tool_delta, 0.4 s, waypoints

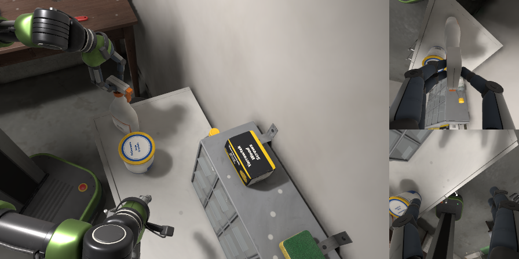R -66 695 130, 6 100 4, -16 5 -99, 126, tips 0 -75 146, 12 74 147, -12 74 147. L -176 669 544, 29 95 -12, 60 -8 80, 19, tips 0 17 144, 12 -20 147, -12 -18 147. Camera 1778, 8 86 50, 100 -9 0

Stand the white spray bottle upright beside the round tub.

R501500500500500500500 L500500500500500501510t500506500i500494500m500494500
